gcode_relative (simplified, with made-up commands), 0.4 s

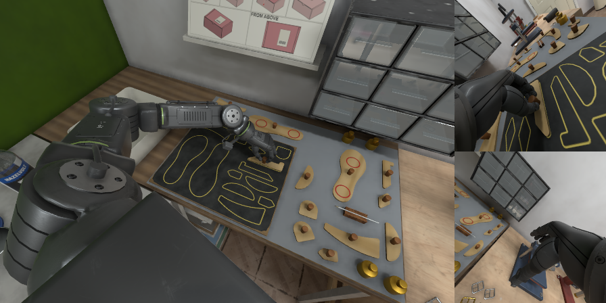R 399 -340 292, 33 9 -94, 91 24 34, 81, tips 13 -10 103, 18 89 104, 3 90 105, -11 90 102, -24 88 86. L 504 217 46, 8 -17 -98, -44 88 -19, 11, tips 13 -28 105, 20 -51 105, 6 -52 105, -9 -36 47, -18 -36 43. Base. Head 40 52. Camera 110 48 613, 47 40 -79, 64 -77 0

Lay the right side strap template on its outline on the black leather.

T2 G91 G1 X0.4 Y0.3 Z-2.7 A0.0 B0.1 C-0.5 S0.0
